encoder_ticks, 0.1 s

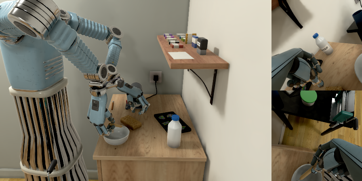R joints 91 57 -120 118 -103 41 11, 399 -123 154, 27 76 -60, -20 -56 -80, 3, tips 16 80 126, 25 99 127, 6 100 127, -10 64 60, -22 62 53. L joints 57 52 -97 115 0 -62 102, 465 99 109, 1 2 -100, -99 17 0, 22, tips 16 -70 129, 26 -108 128, 7 -109 128, -9 -63 71, -21 -61 62. Torso joints 573. Camera 655 -858 616, -19 91 -38, 98 20 -1
3081,2699,680,3388,873,2517,2168,3,16,80,126,25,99,127,6,100,127,-10,64,60,-22,62,53,2693,2643,945,3360,2042,1338,3212,22,16,-70,129,26,-108,128,7,-109,128,-9,-63,71,-21,-61,62,573

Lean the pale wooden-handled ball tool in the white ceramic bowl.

3058,2681,679,3426,804,2543,2264,0,17,83,125,25,97,126,6,99,126,-10,64,60,-21,62,53,2693,2642,945,3359,2042,1339,3212,22,16,-70,129,26,-108,128,7,-109,128,-9,-63,71,-20,-61,62,573
